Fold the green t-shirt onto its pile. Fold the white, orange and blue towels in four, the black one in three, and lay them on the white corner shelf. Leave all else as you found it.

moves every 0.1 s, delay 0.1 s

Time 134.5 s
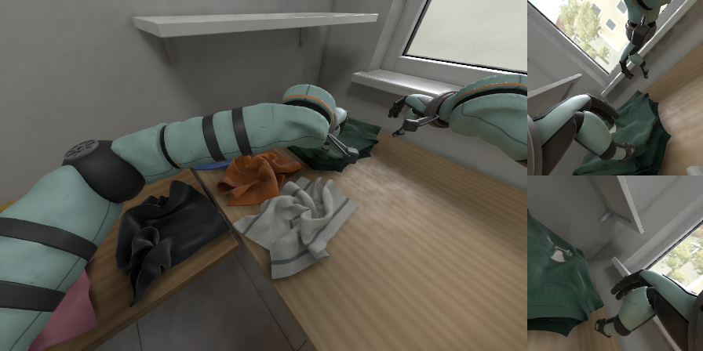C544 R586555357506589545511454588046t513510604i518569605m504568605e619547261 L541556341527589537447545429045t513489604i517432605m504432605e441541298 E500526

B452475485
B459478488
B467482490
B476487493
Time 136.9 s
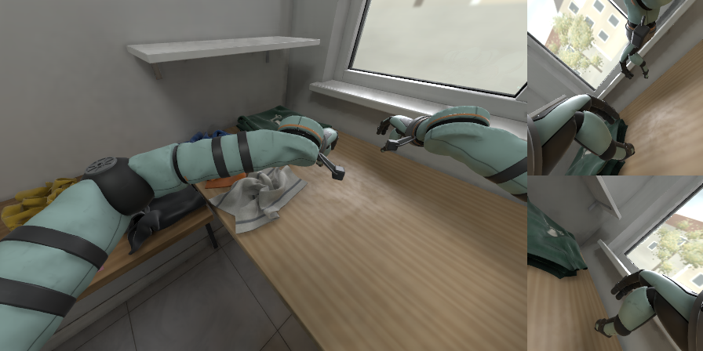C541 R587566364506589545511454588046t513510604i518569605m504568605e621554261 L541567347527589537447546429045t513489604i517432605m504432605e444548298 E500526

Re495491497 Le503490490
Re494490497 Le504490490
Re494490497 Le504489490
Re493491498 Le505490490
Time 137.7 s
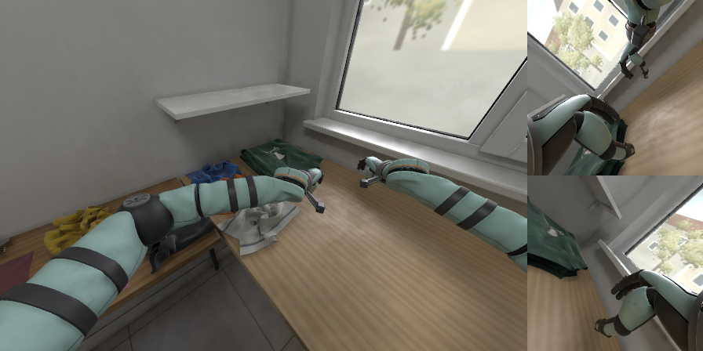C535 R587590377506589545511454588046t513510604i518569605m504568605e617568270 L541591360527589537446546429045t513489604i517432605m504432605e446561303 E500526

R499498498e493490498 L499498498e506489491
Re493491499 Le506491492
R499498499e493493500 L498498499e506492493
Re494494500 Le505493494
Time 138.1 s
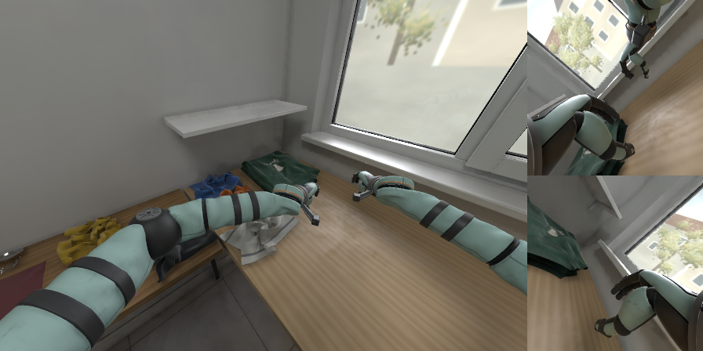C532 R587600382506589545511454588046t513510604i518569605m504568605e615573274 L541601365527589536446546429045t513489604i517432605m504432605e448566304 E500526

Re495495500 L499498499e505495495
R499497499 L499497499e504496497
Le503497498
hold
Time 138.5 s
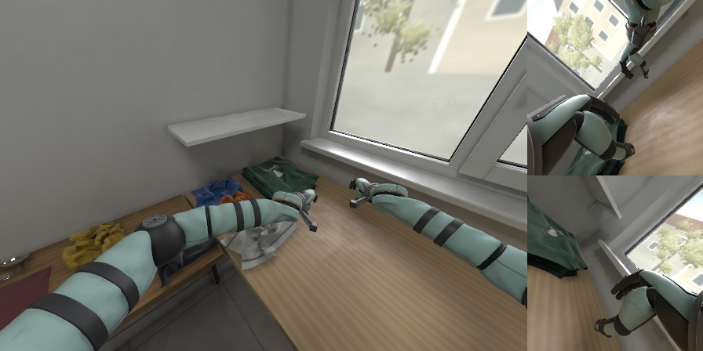C532 R587604384506589545511454588046t513510604i518569605m504568605e613575276 L541606368527589536446545429045t513489604i517432605m504432605e449568304 E500526

hold
hold
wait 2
E499501
E491516
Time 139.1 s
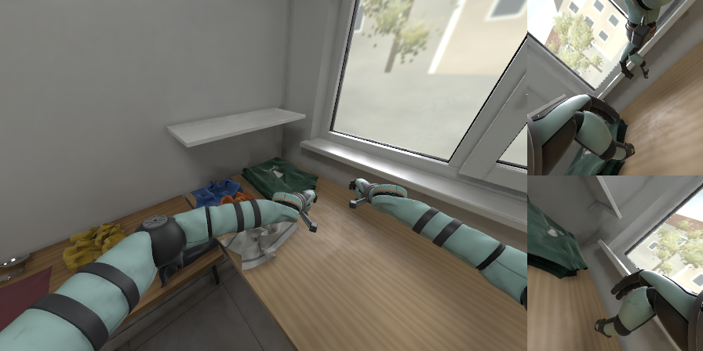C531 R587605384506589545511454588046t513510604i518569605m504568605e613575276 L541606368527589537446546429045t513489604i517432605m504432605e449568304 E500526

E476542
E462567
E457574
E466558
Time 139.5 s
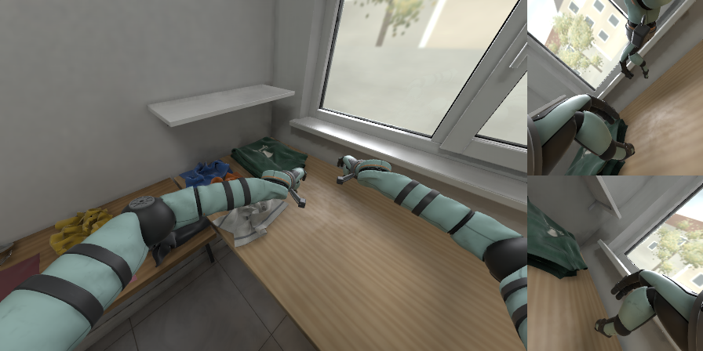C540 R573601392502589546503454589046t513510604i518569605m504568605e608572286 L529603372524589539453546425045t513489604i517432605m504432605e443565301 E495534

hold
hold
hold
hold
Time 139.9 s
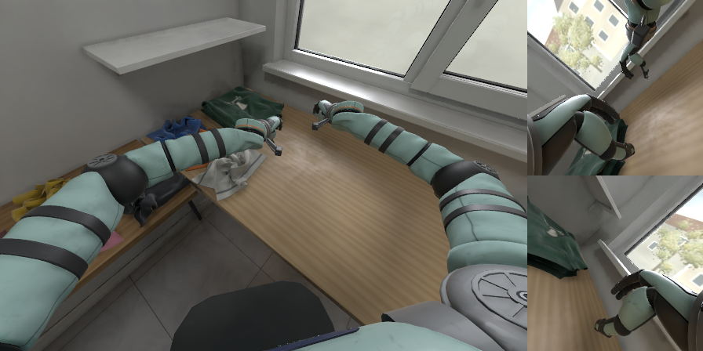C551 R554597403497589546493454589046t513510604i518569605m504568605e601568301 L512599378519589541462546420045t513489604i517432605m504432605e435561296 E489545

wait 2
R498498498 L498498498
R493499495499498500500t500505500i500495500m500495500 L494498494499497500500t500499500
R487499492497496499500 L490499489497494500500t501489499i500507499m500504499
R480500489496494498500t500501500i500499500m500499500 L484500485496492501500t500498500i500502500m500502500
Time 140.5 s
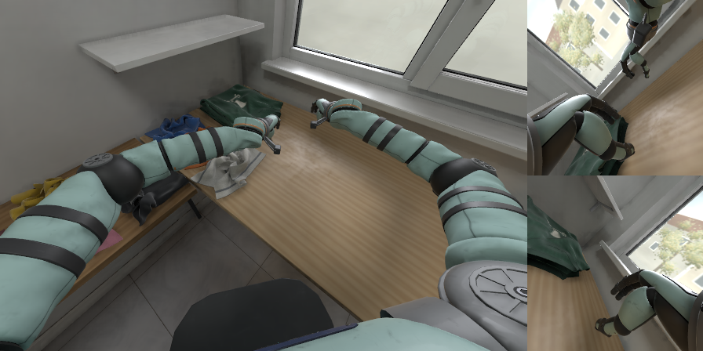C551 R551598402496590544491456589041t513512604i517566605m504566605e600568302 L510599376518590541465544418044t513489604i517432605m504432605e433562296 E488546

R474502487495492499500t500511498i500494499m500497499 L479501482495489501500t500493500i500505500m500503500
R469503486494490499500t499501500i500499500m500499500 L476503477494487501500t501481496i500513498m500508499
R467504485494489498500t500508499i500495499m500496499 L473504474493485502500t500498500i500502500m500501500e483505495
R466506484493489498500t500497501i500502501m500500501 L471505473492484502500t500506501i500497501m500500501e484504495
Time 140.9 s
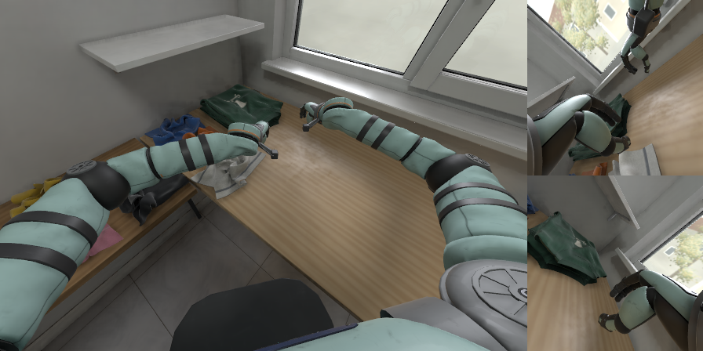C551 R539600396493593536478463590032t513518604i517562605m504563605e598567304 L500600368510593536479537409021t513474603i517443604m504438605e426565294 E488546

R466506484493489498500 L472506473492484502500i500493501m500498501e486506495
R466507485493489498500 L472507473492484502500e487508494
R466507486493489498500m500501500 L472507473492485501500e487508493
R467507487493487498500 L471507471493485500500e485509492
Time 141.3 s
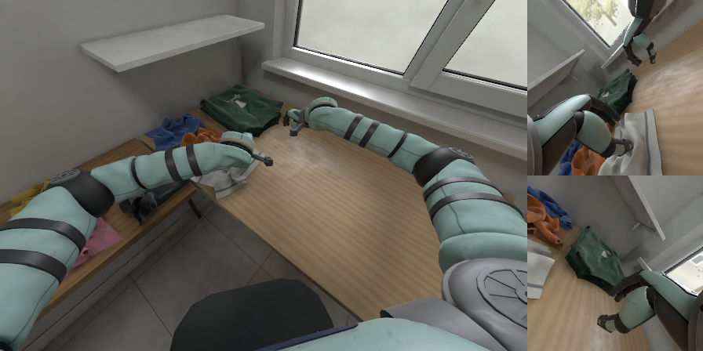C551 R524604390491597524462474589035t513516605i518564606m504563606e593566308 L487604356501597526501526403035t513484605i517437605m504437606e419568292 E488546

R467508487494486497500 L471508470493485500500e484510491
R467507488495486497500 L471509470493486500500e484510490
R468508488495486497500 L471510471493486499500e484510489
R471512489495486496500 L474513473493485499500
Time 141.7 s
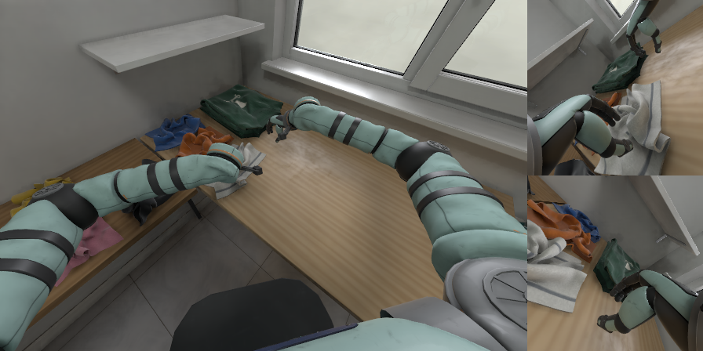C551 R510608385491599513442484580036t513516605i518564606m504564606e585566312 L474608343498599516523517404036t513484605i517436605m504437606e411572288 E488546

R475515491495486496500 L478517478493485499500
R482521494496487497500 L484523484494488499500
R489525496497490498500 L490526490496492499500
R494522497498493498500 L495522494497495500500
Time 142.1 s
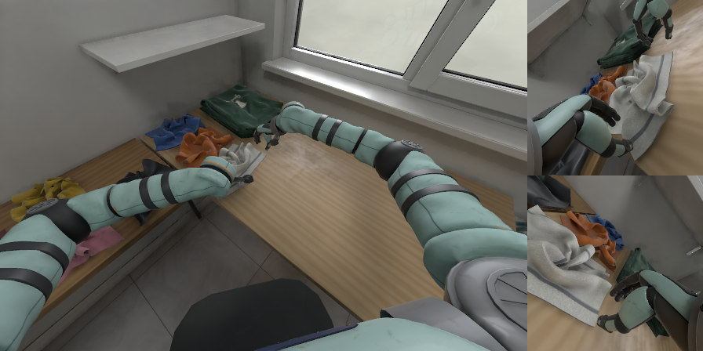C551 R500617382495600505427493567036t513516605i518564606m504564606e575568315 L466617335498600507541508409036t513484605i517436605m504437606e407578283 E488546

R498516498500496499500 L498516497498497500500
R500508498 L499508498
R500501498500500500500 L500502498
hold
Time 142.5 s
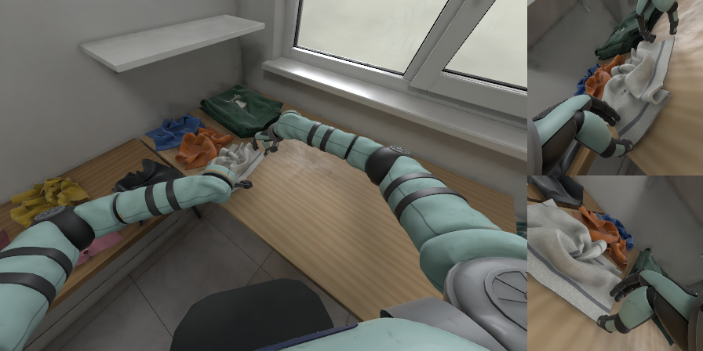C551 R499624381496600504423494564036t513516605i518564606m504564606e572572314 L465624334498600505545505411036t513484605i517436605m504437606e407582281 E488546

L500498499
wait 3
L501498499
hold
hold
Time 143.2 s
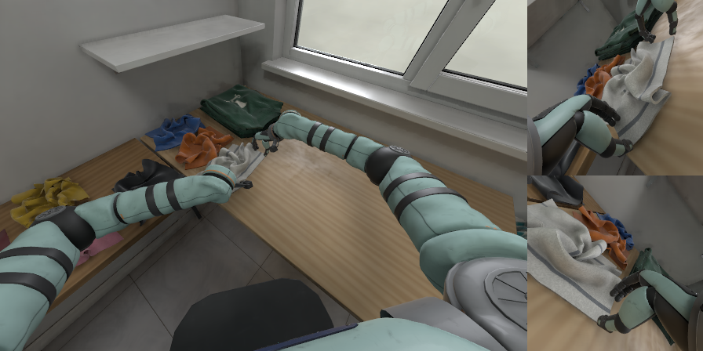C551 R499624381496600503423494564036t513516605i518564606m504564606e571572315 L465624334498600505545505411036t513484605i517436605m504437606e407582281 E488546

L500498499
hold
R500499499 L500499499
R500501498 L499501499
R500503498 L499503500
R500505498 L499505500
R500506499 L499506499
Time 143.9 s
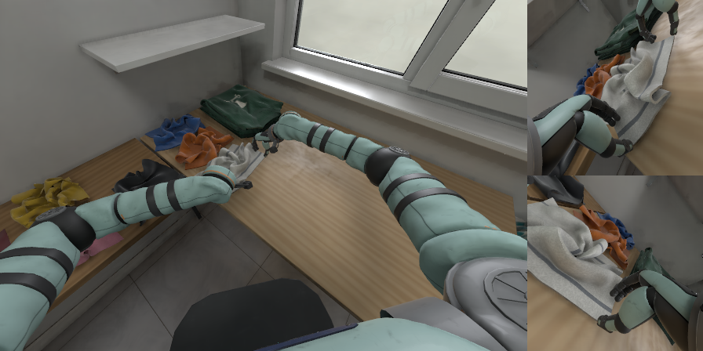C551 R499625381496600503423494564036t513516605i518564606m504564606e571573314 L465625334498600505545505411036t513484605i517436605m504437606e407582281 E488546

R500506499 L500507499
R500505498 L500506499
R500504498 L500504498
R500502499 L500503498i501500500
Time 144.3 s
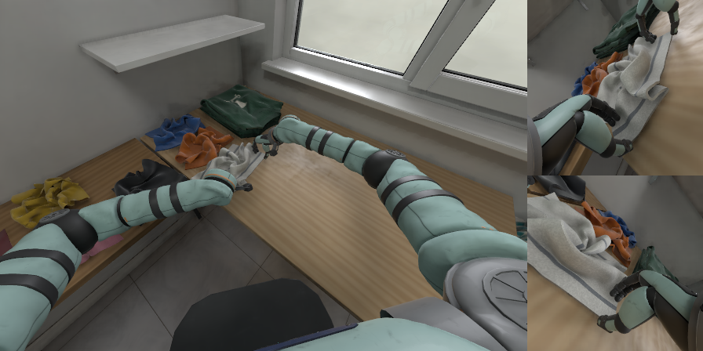C551 R499628381496600503423494564036t513516605i518564606m504564606e571574314 L465628334498600505544506411036t513484605i517436605m504437605e408583280 E488546

hold
Li501501500
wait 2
Rt500505500i500494500m500495500 L500502499t500495500i500505500m500505500
R499499499
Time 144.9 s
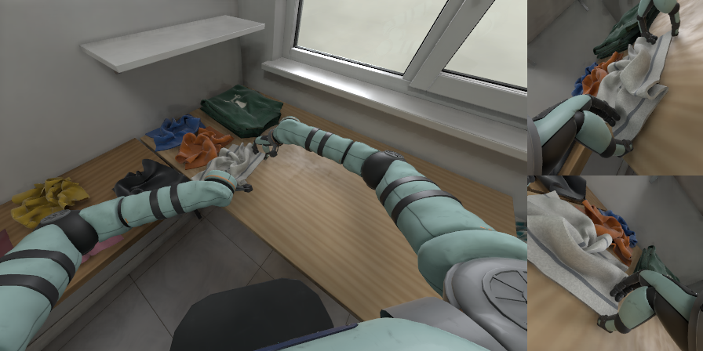C551 R499629381496600504423494564036t513516605i518564606m504564605e570575314 L465629335497600506545506411036t513485605i518436605m504437605e408584280 E488546

Rt500505500i500493500m500495500 L500501499t500495500m500505500
Rt500505500i500493500m500495500 Lt500495500i500504500m500506500
Rt500504500i500493500m500495500 Lt500495500i500504500m500506500
Rt500504500i500493500m500495500 L500502498t500495500i500504500m500506499
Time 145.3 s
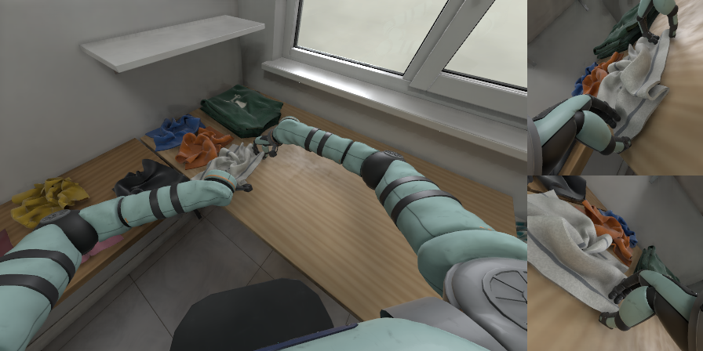C551 R499629381496600504423494564023t513521605i517557606m504558605e570575314 L465628335497600506545506411027t513479605i518438605m504442606e408584280 E488546

Rt500504500i500492499m500495500 Lt499496500i500505500m500507499
Rt500505500i500492499m500495500 Lt499495500i500502500m500506500
Rt499505500i500493500m500495500 Lt500495500i500501500m500505500
Rt499505500i500494500m500495500 Lt500495500m500505500
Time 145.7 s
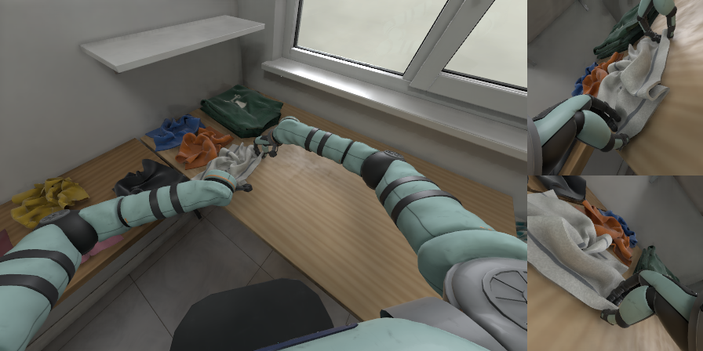C551 R499629381496600504423494564011t513526605i518548606m504552605e570575314 L464628335497600506545506411017t513474605i518439606m504449605e408584280 E488546

Rt500505500i500493499m500495500 Lt500494500m500506500
Rt500506500i500492498m500495500 Lt500494500i500501500m500505500
Rt500508499m500495500 Lt500494499m500506499
Rt500503499i500497499m500494500 Lt500493499m500507499
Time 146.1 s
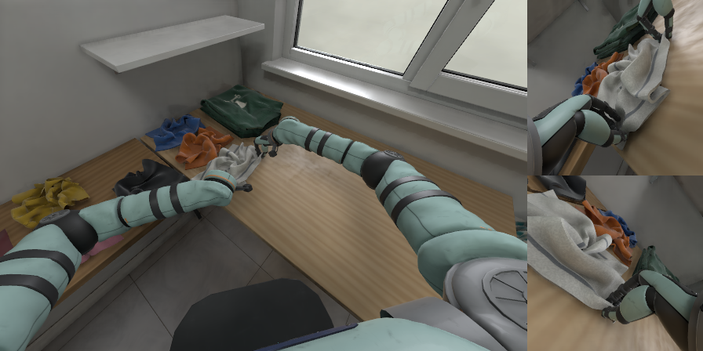C551 R499629381496600504423494564004t513529606i518544606m504546606e570575314 L465628335498600506545506411011t513469605i518438605m504453606e408584281 E488546

Rm500493499 Lt500493499m500508499
Rt501513496i499493497m500496497 Lt500493499m500503498
Rt503528489i497483492m500493495 Lt500489497i500505499m501507496
Rt505541479i496476486m501489492 Lt502476489i500515496m501512493
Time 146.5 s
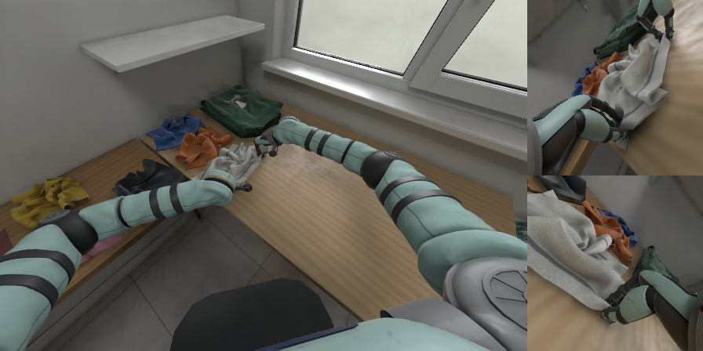C551 R499629381496600504423494564003t513527606i518542605m503543606e570575314 L465628335498600506545506411007t513466606i518438605m503455608e408584281 E488546

Rt506544474i496473483m501486491 Lt504465479i499523493m501517491
Rm502487492 Lt505464475i499523491m502519489
Rm501486492 Lt504470478m502511493
R499500500i496472483 Lm500504498
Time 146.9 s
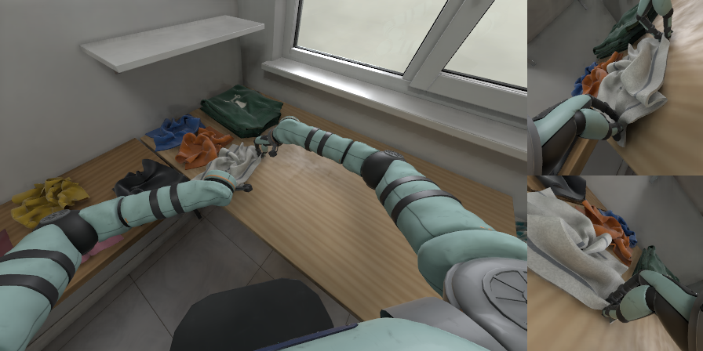C551 R499629381496600504423494564001t513530605i518543606m504544606e570575314 L465629335498600506545506411000t514456602i517443604m504468600e408584281 E488546

L499501500
R499500500
R498500500 L499501500
hold
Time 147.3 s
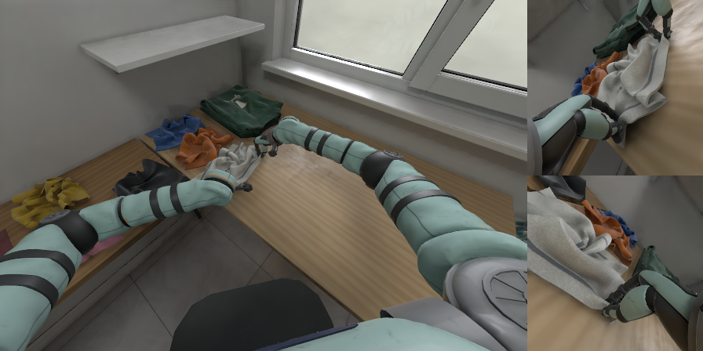C551 R499629382496600504423494564001t513530605i518543606m504544606e569575314 L465629335498600505544506411000t514455602i517443604m504470600e408584281 E488546

R499500500 L498501500
R499500500 L498501501
hold
R498500500
